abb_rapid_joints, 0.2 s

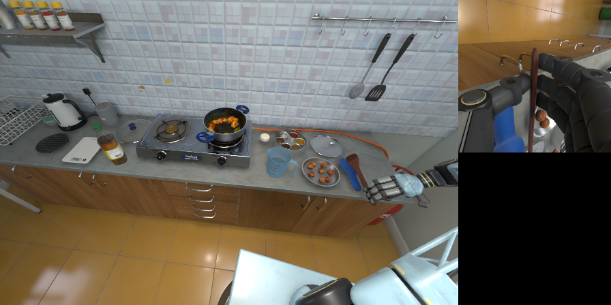R joints 54 56 21 84 9 79 -143, 596 -311 89, -17 68 -71, -13 70 70, 1, tips 0 -15 175, 30 9 177, 0 9 177, -30 10 178. Torso joints 515. Base. Head 16 48. Camera 16 224 845, 65 18 -74, 27 -96 0
MoveAbsJ [54.2,55.5,21.4,84.3,9.5,78.5,-142.7], vmax, fine, tool0;
g_MoveTo 1.3;
Set_thumb [0.0,-15.4,175.0];
Set_index [30.3,8.9,177.4];
Set_middle [0.0,9.2,177.2];
Set_ring [-30.3,9.5,177.7];
Set_torso [515.0];
Set_base [0.0,0.0,0.0];
Set_head [15.7,47.7];

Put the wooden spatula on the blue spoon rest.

g_MoveTo 0.0;
Set_thumb [0.0,11.6,161.0];
Set_index [30.3,-7.1,169.9];
Set_middle [0.0,-7.8,169.2];
Set_ring [-30.3,-4.4,171.4];
